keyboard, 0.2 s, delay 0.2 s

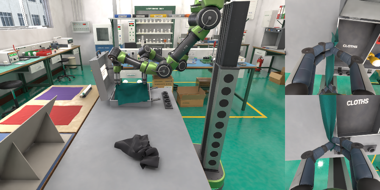R 12 413 1227, 0 100 0, 1 0 100, 0, tips 0 -6 141, 12 7 144, -12 8 145. L -185 415 1230, 0 100 0, 1 0 100, 0, tips 0 3 140, 12 -6 143, -12 -6 144. Base. Camera 634, 0 39 92, 100 1 0

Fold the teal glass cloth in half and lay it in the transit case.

R> a3 f36 w18 L> a3 f36 w18
